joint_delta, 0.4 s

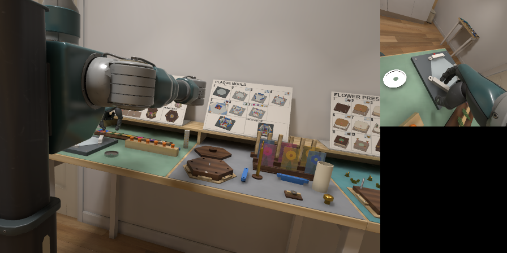R joints 87 21 -90 82 -61 66 121, 502 100 88, -1 2 -100, -39 92 2, 40, tips 15 19 125, 24 74 126, 7 74 126, -10 40 66, -21 39 59. Torso joints 658. Base. Camera -431 -356 334, 97 10 -20, 12 -99 10

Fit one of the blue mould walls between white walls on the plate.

R500501500501500499500499t500499500i500500500m500500500r500500500l500500500 B497424464
